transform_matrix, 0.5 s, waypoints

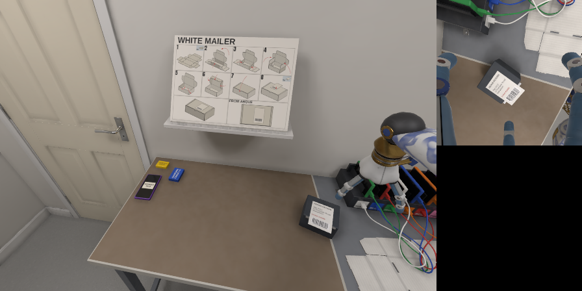R 506 -223 241, 14 -17 -98, -96 23 -18, 142, tips 0 -85 145, 74 42 144, -74 42 145. Base. Camera 26 165 720, 79 13 -60, 17 -99 0
matrix: -0.257 -0.956 0.143 0.506 -0.958 0.233 -0.168 -0.223 0.128 -0.180 -0.975 0.241; gripper: 0.142; thumb: 0.000 -0.085 0.145; index: 0.074 0.042 0.144; middle: -0.074 0.042 0.145
base: 0.000 0.000 0.000

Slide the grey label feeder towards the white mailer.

matrix: -0.199 -0.936 0.290 0.525 -0.938 0.096 -0.333 -0.314 0.284 -0.338 -0.897 0.268; index: 0.074 0.042 0.145; middle: -0.074 0.043 0.144
